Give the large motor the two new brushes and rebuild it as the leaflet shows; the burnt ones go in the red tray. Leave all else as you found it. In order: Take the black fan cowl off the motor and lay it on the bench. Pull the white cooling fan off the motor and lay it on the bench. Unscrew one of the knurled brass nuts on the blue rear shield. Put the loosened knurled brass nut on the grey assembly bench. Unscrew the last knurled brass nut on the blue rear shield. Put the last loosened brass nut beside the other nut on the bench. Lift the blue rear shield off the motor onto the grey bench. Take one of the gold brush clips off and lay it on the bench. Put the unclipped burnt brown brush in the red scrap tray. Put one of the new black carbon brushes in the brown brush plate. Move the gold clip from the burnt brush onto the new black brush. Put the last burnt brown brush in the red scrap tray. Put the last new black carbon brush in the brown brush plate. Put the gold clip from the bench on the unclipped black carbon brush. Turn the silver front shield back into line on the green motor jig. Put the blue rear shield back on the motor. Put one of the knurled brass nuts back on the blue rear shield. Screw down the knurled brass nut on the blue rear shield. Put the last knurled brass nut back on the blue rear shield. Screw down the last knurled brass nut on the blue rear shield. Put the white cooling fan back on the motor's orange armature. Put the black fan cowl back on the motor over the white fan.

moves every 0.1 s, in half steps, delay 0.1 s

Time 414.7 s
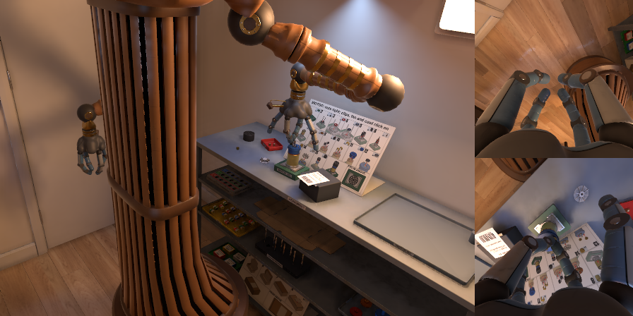C528 R563661610500600500572500569000t500490679i616500677m500504677r385500677e610580517 L340724635500600500563500578030t500525679i524500679m500475679r475500679e426620680

R498508496500610500500e460576480
R498508496500604500500e457572484
R498498496498568500500
R496490496498522500500
R498488498500464500500
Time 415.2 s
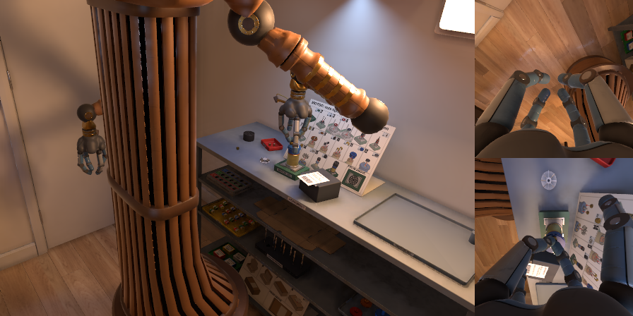C528 R563660610500600500600500496000t500491679i616500677m501505677r385500677e601596513 L340724635500600500563500578030t500525679i524500679m500475679r475500679e426620680

R500492498502418500500e535440513
R500498498500400500500e541428518
R500498496500398500500
R500498498500398500500
R500498498500398502500e528436520
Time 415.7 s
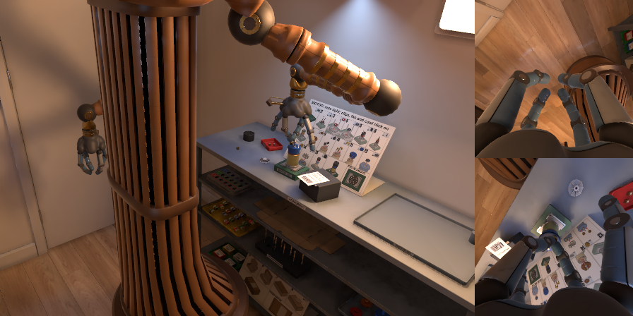C528 R563659610500600500573500569000t500491679i616500677m501505677r384500677e609583516 L340724635500600500563500578030t500525679i524500679m500475679r475500679e426620680

R500498498500398502500
R500498498500400500500e522438522
R498506496500426500500
R500516498500468502500
R500516496500520502500
